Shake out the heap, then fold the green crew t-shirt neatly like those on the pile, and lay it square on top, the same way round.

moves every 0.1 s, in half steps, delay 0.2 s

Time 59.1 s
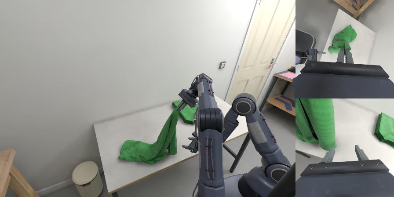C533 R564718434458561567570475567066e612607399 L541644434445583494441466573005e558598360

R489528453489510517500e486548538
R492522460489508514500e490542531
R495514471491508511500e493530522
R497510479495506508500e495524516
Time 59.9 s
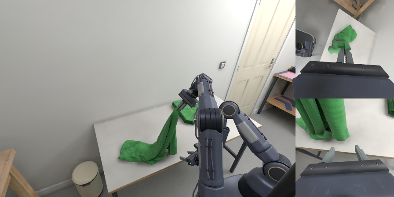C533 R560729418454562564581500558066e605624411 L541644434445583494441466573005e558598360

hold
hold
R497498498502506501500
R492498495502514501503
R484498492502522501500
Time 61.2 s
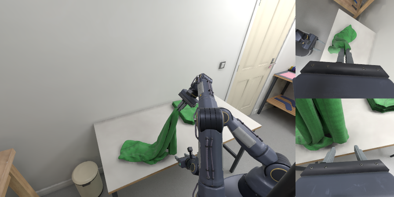C533 R552729417479558579597500526061e592629402 L541644434445583494441466573005e558598360

R479498499504528500497e475530487
R477498502504530500500e478532491
R475498506504530500500
R474498507503530499500
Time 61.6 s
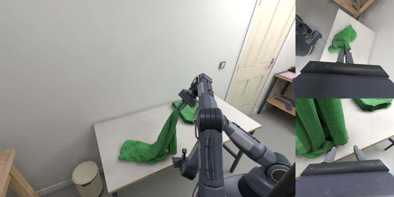C533 R547729417496555583600500505058e586635398 L541644434445583494441466573005e558598360

R476498509502528501497
R480500509502524501507
R484500507502518501500
hold
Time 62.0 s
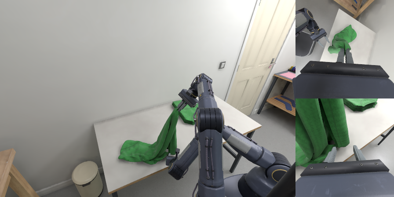C533 R542729418515554583599500483055e581641396 L541644434445583494441466573005e558598360

hold
hold
hold
hold
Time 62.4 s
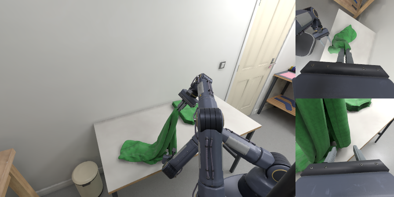C533 R540729419521553582597500475055e580644394 L541644434445583494441466573005e558598360

hold
hold
R502498501
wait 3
R501500506500500500506
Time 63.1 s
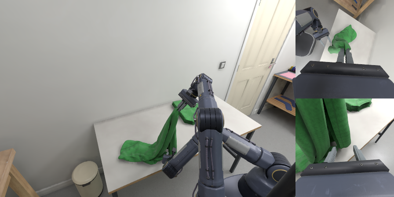C533 R540729420521553582597500475055e580644394 L541644434445583494441466573005e558598360

R500502514500500500514
R501504524
R503506530
R504510531
R507514530
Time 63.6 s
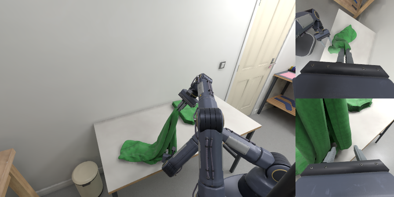C533 R540730423521553582597500475066e580645396 L541644434445583494441466573005e558598360

R510516530
R509518527502500501500
R509516520
R509512512
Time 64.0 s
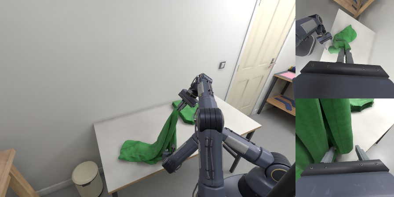C533 R541733429521553582597500475069e581647399 L541644434445583494441466573005e558598360

R506506506
hold
hold
hold
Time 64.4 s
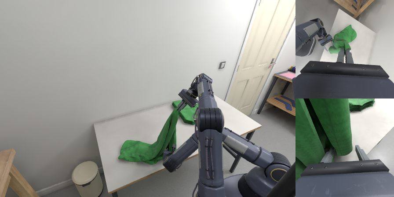C533 R542735433521553582597500475069e582648400 L541644434445583494441466573005e557598360

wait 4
R502500504500500500492
R504502509500500500475
R504504512
R505504508
R504502505
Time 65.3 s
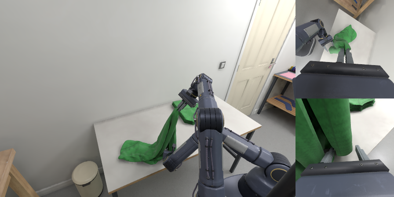C533 R542736434521553582597500475069e582649401 L541644434445583494441466573005e557598360

hold
hold
R501498498500500500490
R501498498500500500490
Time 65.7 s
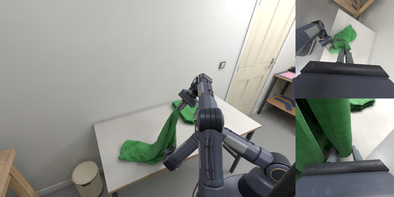C533 R543737435521553582597500475044e582649401 L541644434445583494441466573005e558598360

R501498498500500500490
R501498498500500500490
R501498498500500500490
R501498498500500500490
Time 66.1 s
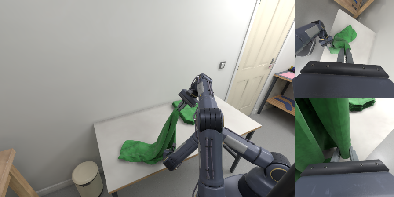C533 R542737435521553582597500475024e582649401 L541644434445583494441466573005e557598360

R501498498500500500490
hold
R501498498500500500493
R501498498500500500493
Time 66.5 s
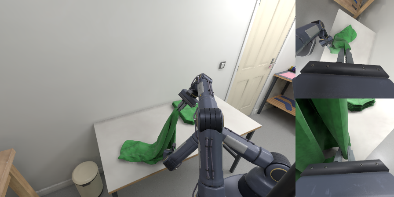C533 R542736435521553582597500475014e582649401 L541644434445583494441466573005e557598360

hold
hold
R503500499
hold
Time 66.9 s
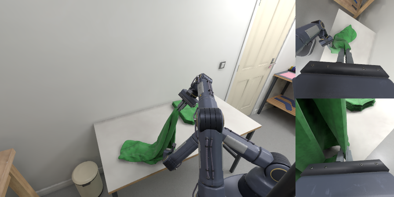C533 R542737435521553582597500475005e582649401 L541644434445583494441466573005e557598360

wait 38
R506492501500492500500 L500496496503500499500
R511484505498484499500 L495494492504500498500
R519474507498474496500 L490492489505498496500
R522470509496468495500 L489490488506498494500
R526464511495464497500 L485488486509498494500
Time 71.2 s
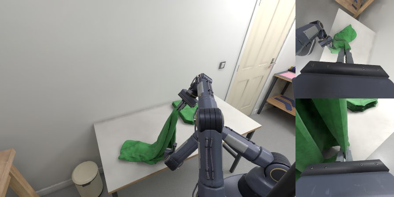C533 R543735436517553583598499481005e584646403 L541643433446584495441466573005e557597359

R530460512494464499500 L484486483510498492500
R531456510493464500500 L483484482510498492500
R533452511491464499500 L482482484510498492500
R535444512490464501500 L477480484511496490500
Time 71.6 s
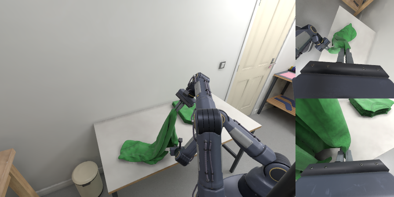C533 R548728438497556583600497506005e594633407 L537641431450587499438465570005e553594354

R536438513491464504500 L474478481514496490500
R538430512491464506500 L470474479516498489500
R539424510493464507500e627432501 L469470478517498492500
R538414512496464507500e633434486 L463466479518498494500
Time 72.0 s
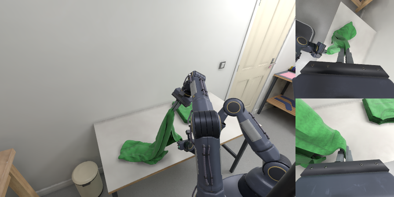C533 R555717441475561575595499532005e613617412 L532638428456590505434464566005e548592347

R535412512496466507500 L462464481518500497500
R535406512499466506500 L458460481520500498500
R532406508502466504500 L458458481519500500500
R530404509506466501500 L457456482519500500500
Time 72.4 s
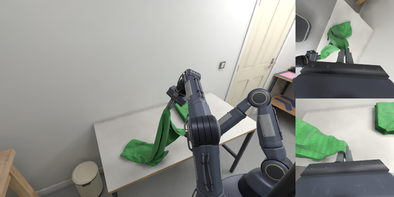C533 R563700443454562563583505555005e640603408 L525631424460590516432459561005e543589336

R527406510509468501500 L459458486519500500500
R522422507508474498500 L467464489514500500500
R516434505510478495500 L473470490513500498500
R509444501510480495500 L479474492512500500500
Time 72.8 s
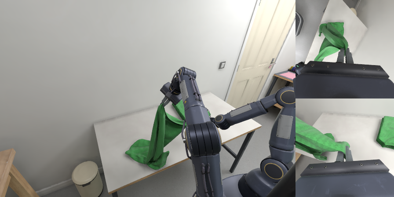C533 R569681445439559553568504573005e659594394 L516623421461588528432452555005e539588327

R506448501510482495500 L481476493512500500500
R507450500510484495500 L485478493509500501500
R504454500510486495500 L488480493509500501500
R506458501509486494500 L490480494507500500500
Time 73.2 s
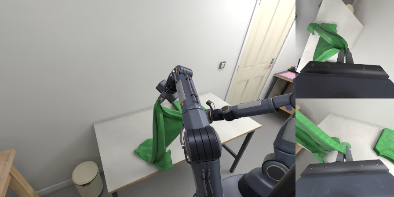C533 R572669447434558547556496583005e662589381 L511617419462585536432448551005e537588323

R506452501511484490500 L487476494509500501500
R506438501517480487500 L483470494512500500500
R506426501522478483500 L479466492513502501500
R505424503522478480500 L481464493513502501500
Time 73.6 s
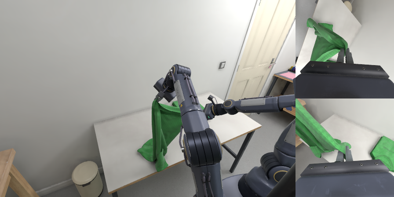C533 R573660447432558544546487588005e662587373 L508613419462583540432445548005e536588320

R504426505523480479500 L483466494513502501500
R506424506525482478500 L483464494513502501500
R506424506526484476500 L483466494513502501500
R506424506525486475500 L483464494513502501500
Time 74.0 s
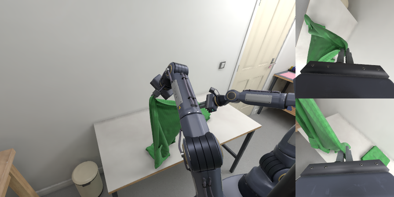C533 R573644448433561543528468590005e665586369 L504606418462579549432441544005e535588316

R503422507525490475500e490496489 L484464495513502501500
R503422507526492476500e484494488 L488462497513502501500
R501418506528492475500 L489462498513502501500
R503416507528494475500 L489460498513500501500
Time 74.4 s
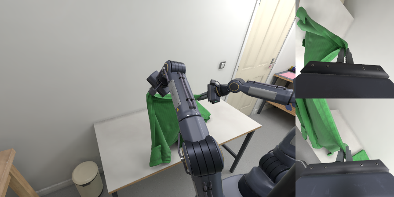C533 R574629450439564547512449585005e666586367 L500600417463574556433437539005e535588313

R500412507529498476500 L489460498512500503500
R499410509529500476500 L491458499511498505500
R499402509527504479500 L490456501511498505500
R497402508521508485500 L492454502511498505500
